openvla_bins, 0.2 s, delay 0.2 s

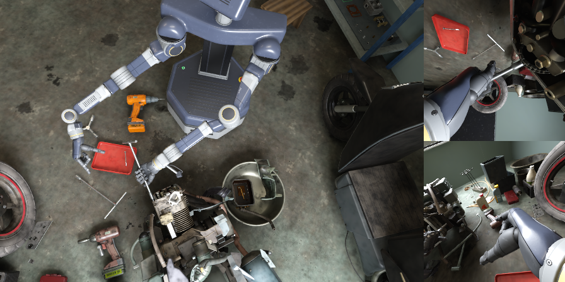R -549 99 1295, 66 58 48, -46 81 -35, 69, tips 15 -12 123, 15 101 125, 6 44 75, -10 40 66, -22 39 60. L -351 208 1264, -65 66 -38, 45 -7 -89, 0, tips 54 -100 78, 23 -47 56, 5 -45 53, -12 -42 47, -29 -42 44. Base. Camera 1641, 11 -37 -92

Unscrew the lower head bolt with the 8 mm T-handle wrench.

128 128 128 128 128 128 184 128 128 128 128 128 128 128 128 128 128 128 128 128 128 128 128 129 125 124 118 126 0 128 128 128 128 128 128 128 128 128 128 128 128 128 128 128 128 128 128
